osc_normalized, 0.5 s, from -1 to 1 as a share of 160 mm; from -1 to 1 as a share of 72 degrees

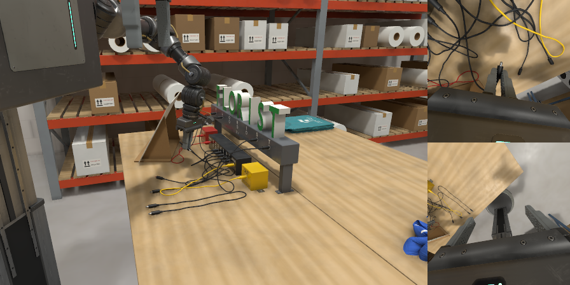R 380 -76 534, 0 0 -100, 0 -100 0, 110. L 233 567 126, -17 1 -99, -38 -92 6, 11. Base. Camera 580 -557 530, -19 93 -32, 98 20 -1

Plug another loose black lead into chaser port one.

[0.000, 0.000, 0.000, 0.000, 0.000, 0.000, -1.00, 0.120, 0.505, 0.014, 0.152, -0.086, 0.440, 1.00, 0.000, 0.000, 0.000]
